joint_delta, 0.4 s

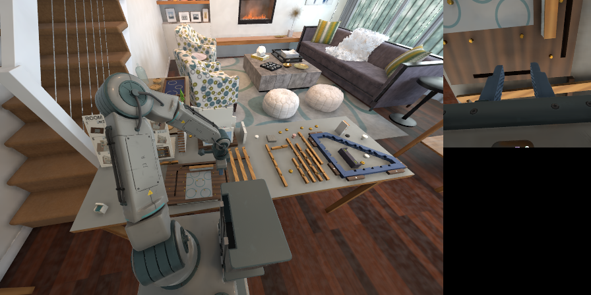R joints 75 41 -54 125 54 41 14, -131 -353 79, 0 0 -100, -1 -100 0, 37. Torso joints 509. Base. Head -97 49. Camera -84 72 738, -8 -66 -75, -99 12 0

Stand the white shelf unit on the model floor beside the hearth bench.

R501500500500500500500500 B464500500
